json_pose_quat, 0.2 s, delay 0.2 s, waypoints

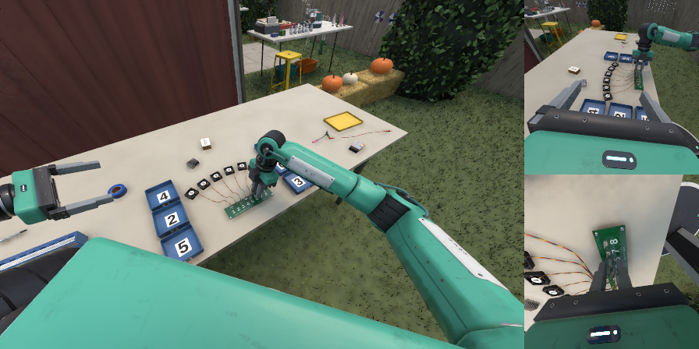R 486 138 34, -22 19 -96, -67 -75 0, 19. L 285 469 237, 79 -52 -33, -58 -80 -13, 110. Camera 128 22 567, 63 17 -76, 25 -97 0
{"right": {"position": [0.486, 0.138, 0.034], "rotation": [0.052, -0.924, 0.353, 0.136], "gripper": 0.019}, "left": {"position": [0.285, 0.469, 0.237], "rotation": [0.127, 0.764, -0.287, 0.564], "gripper": 0.110}}

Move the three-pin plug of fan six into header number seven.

{"right": {"position": [0.486, 0.138, 0.036], "gripper": 0.000}, "left": {"position": [0.285, 0.468, 0.237]}}
